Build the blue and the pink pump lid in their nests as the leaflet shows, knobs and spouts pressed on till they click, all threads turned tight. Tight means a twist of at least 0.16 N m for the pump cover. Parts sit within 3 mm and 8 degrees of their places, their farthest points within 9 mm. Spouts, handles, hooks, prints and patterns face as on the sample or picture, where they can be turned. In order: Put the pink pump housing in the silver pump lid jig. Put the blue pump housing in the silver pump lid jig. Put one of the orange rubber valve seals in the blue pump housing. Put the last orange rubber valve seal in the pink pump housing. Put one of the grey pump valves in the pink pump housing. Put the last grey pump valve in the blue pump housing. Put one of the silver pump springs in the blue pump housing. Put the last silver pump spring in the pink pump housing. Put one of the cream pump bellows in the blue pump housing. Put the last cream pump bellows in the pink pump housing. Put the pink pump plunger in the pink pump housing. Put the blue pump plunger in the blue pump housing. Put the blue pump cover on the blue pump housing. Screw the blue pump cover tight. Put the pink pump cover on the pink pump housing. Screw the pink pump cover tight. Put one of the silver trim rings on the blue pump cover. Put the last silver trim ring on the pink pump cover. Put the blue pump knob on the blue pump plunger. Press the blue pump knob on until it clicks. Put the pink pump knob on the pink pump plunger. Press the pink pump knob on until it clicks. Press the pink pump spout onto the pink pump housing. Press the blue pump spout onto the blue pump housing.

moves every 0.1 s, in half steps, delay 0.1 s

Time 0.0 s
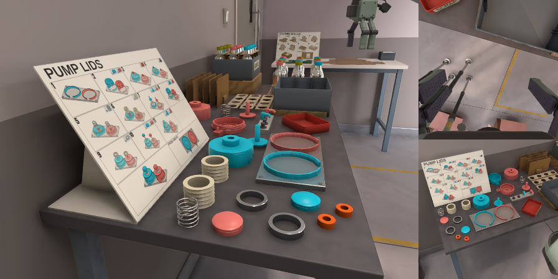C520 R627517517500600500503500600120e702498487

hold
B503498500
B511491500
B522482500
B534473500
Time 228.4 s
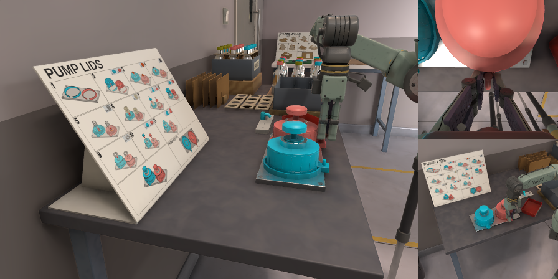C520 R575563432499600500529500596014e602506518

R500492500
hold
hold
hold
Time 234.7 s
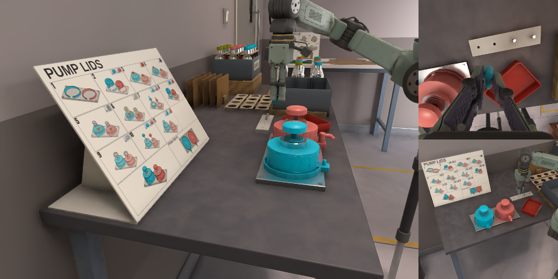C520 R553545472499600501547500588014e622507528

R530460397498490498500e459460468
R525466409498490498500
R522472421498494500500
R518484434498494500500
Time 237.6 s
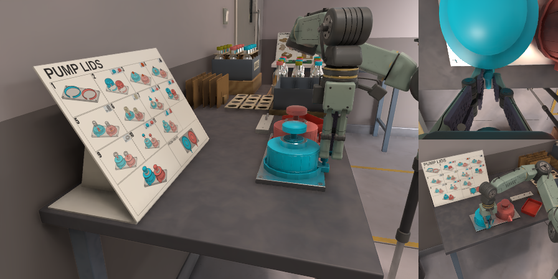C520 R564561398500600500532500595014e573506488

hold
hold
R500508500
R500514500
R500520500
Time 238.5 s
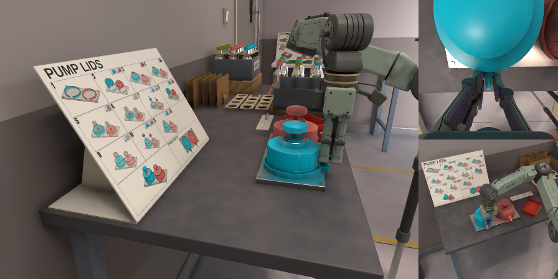C520 R565563398499600500532501595014e573507488

hold
R500524500
R500514500
R500506500
R500500500
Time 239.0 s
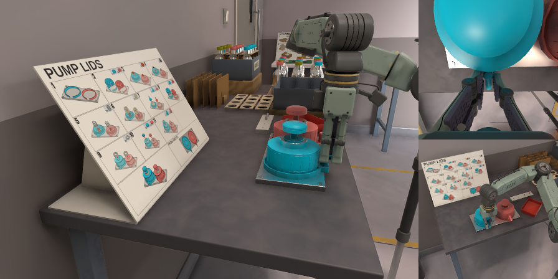C520 R564563398499600500532501595014e573507488

R500496500
R500492500
hold
hold
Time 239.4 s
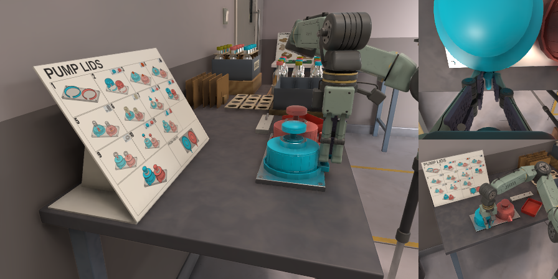C520 R564562398500600499532500595014e573508488

hold
R500502500
R500506500502500502510
hold
hold
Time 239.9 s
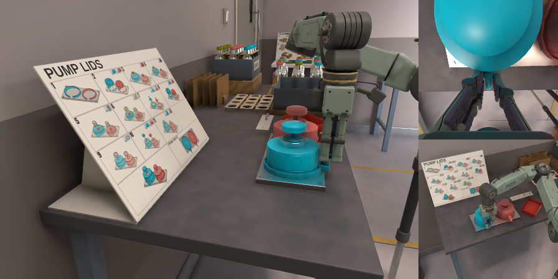C520 R564562398500600500532500595015e573508488

hold
hold
hold
R500484500
R500464500498500500526e508480499
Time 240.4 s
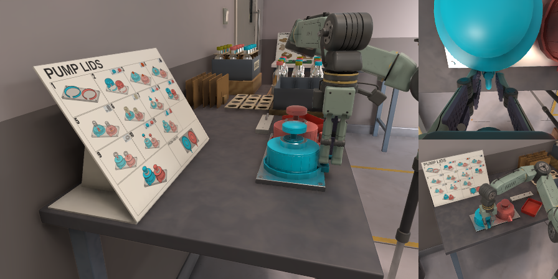C520 R564562398500600500532500595024e573507487

R502442500
R506432499
R512420497
R520418494
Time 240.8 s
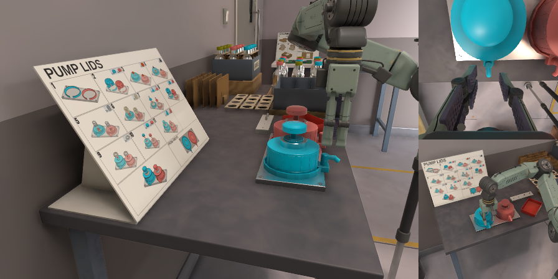C520 R565550397499600499532501595040e574503487

R521424492e513458485
R519434492
R516448496
R512464497
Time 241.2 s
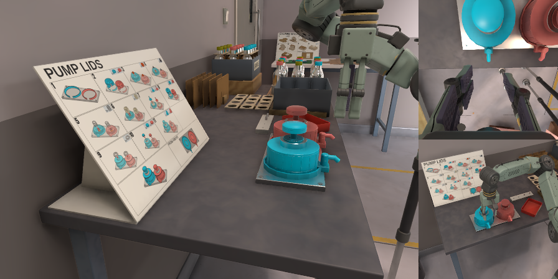C520 R569535396499600499532501595050e577495485

R506482499
hold
hold
hold
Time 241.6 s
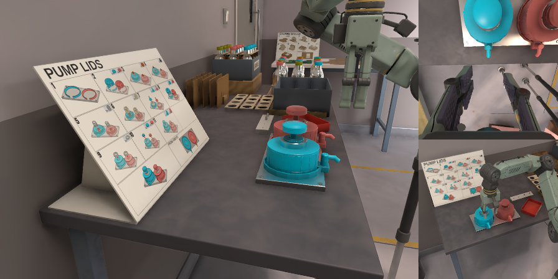C520 R570531396499600500532501595050e578493484

hold
hold
hold
hold
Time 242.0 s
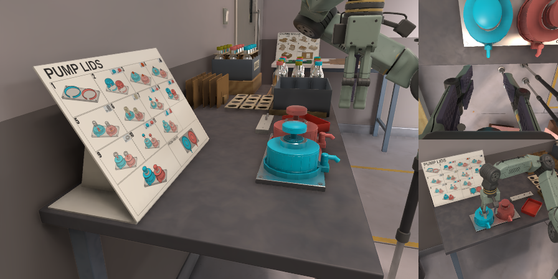C520 R570531396499600500532501595050e578493484

hold
hold
hold
hold
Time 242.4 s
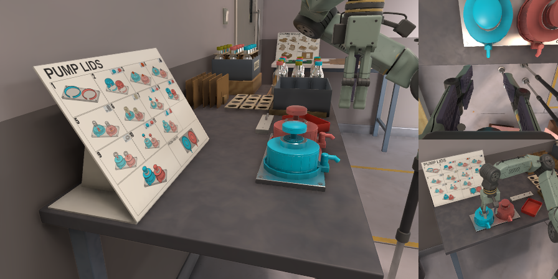C520 R570531396499600500532501595050e578493484

done
